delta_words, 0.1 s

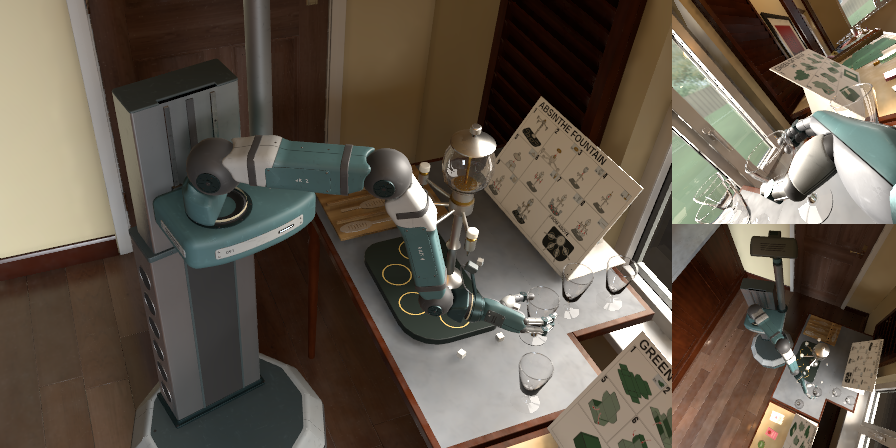R 499 1285 1150, 86 18 48, 48 0 -88, 55, tips 14 11 124, 24 82 125, 6 79 125. Base. Camera 1415, 2 67 74, 100 -4 0

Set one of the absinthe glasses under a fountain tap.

R left 25 up 8 near 6 cw 1 close 15t502513498i499491499m500495499
